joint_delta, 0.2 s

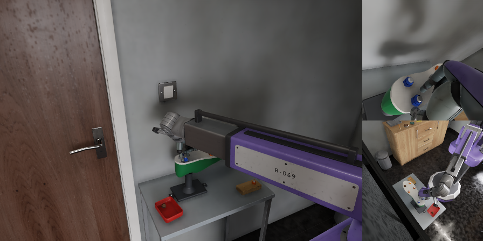R joints -19 86 143 -36 -80 80, 708 117 212, -2 0 -100, 54 -84 -1, 14, tips 15 25 122, 15 71 123, 7 37 87, -8 32 78, -18 32 70. Torso joints 694. Base. Camera -53 488 755, 83 -39 -41, -43 -90 -2

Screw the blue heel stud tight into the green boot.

R533497452582688209501t500500500i501500500m500500500r500500500l500500501 B500500500
